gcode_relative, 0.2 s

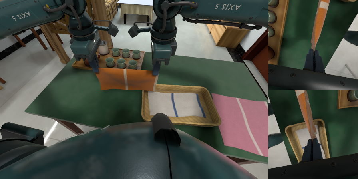R 418 2 178, 0 0 -100, 99 14 0, 3. L 384 223 180, 0 0 -100, -99 -14 0, 3. Base. Head 12 52. Camera 103 16 456, 60 13 -79, 21 -98 0

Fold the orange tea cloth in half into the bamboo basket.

T1 G91 G1 X-8.7 Y-29.1 Z-0.4 A0.0 B0.0 C0.0 S5.4
T2 G91 G1 X-8.4 Y-28.2 Z-1.1 A0.0 B0.0 C0.0 S4.7
